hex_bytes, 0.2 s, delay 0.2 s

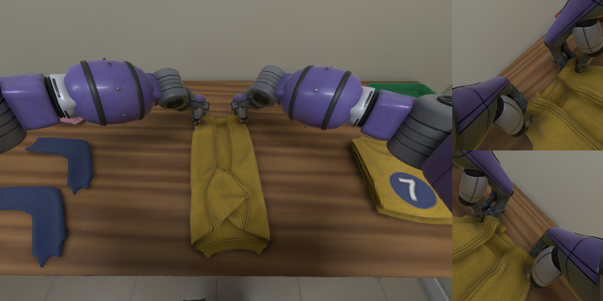R 48 420 463, 0 100 1, -33 -1 94, 0, tips 15 45 119, 18 61 125, 3 59 124, -12 56 122. L -90 419 458, 0 100 2, -21 2 -98, 0, tips 17 -47 120, 21 -61 125, 5 -57 124, -13 -55 122. Base. Head 0 52. Camera 436, 0 78 62, 100 0 0

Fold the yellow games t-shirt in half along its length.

8087E27FD800800800FFF8008008008007F480480080080080080080080281E7FD800800800FFF8017F08027FE8177F9804811805800815800800800800800800
